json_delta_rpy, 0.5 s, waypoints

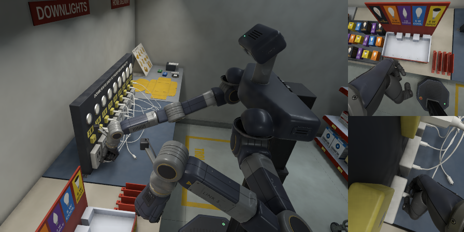R 703 -18 36, 39 47 -79, -5 -85 -53, 0, tips 14 37 105, 18 59 107, 7 43 67, -10 41 59, -22 40 54. L 355 384 301, -27 -51 -82, -69 -49 53, 11, tips 18 -29 106, 18 -66 107, 6 -44 74, -10 -40 66, -21 -39 60. Base. Camera 312 802 850, 4 -86 -50, -99 -9 8

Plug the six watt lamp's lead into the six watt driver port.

{"right": {"position": {"x": -10.8, "y": -5.8, "z": 13.4}, "rotation": {"roll": -0.1, "pitch": 0.3, "yaw": 0.3}, "grip": 0.13, "thumb": {"thumb_x": 4.3, "thumb_y": -9.3, "thumb_z": 2.5}, "index": {"index_x": -1.0, "index_y": 7.2, "index_z": 0.5}, "middle": {"middle_x": -0.7, "middle_y": 0.4, "middle_z": 6.5}, "ring": {"ring_x": 0.0, "ring_y": -0.9, "ring_z": 6.2}, "little": {"little_x": 0.8, "little_y": -0.5, "little_z": 5.7}}, "left": {"position": {"x": 0.2, "y": 1.0, "z": -0.4}, "grip": 0.12, "thumb": {"thumb_x": 0.4, "thumb_y": 0.2, "thumb_z": 0.3}, "index": {"index_x": -0.5, "index_y": -0.2, "index_z": 0.3}, "middle": {"middle_x": 0.2, "middle_y": -0.1, "middle_z": -0.4}, "ring": {"ring_x": -0.1, "ring_y": -0.6, "ring_z": 0.5}, "little": {"little_x": 0.2, "little_y": 0.0, "little_z": 0.1}}, "base": {"forward": -0.1, "left": 0.0, "turn_left": 0.0}}
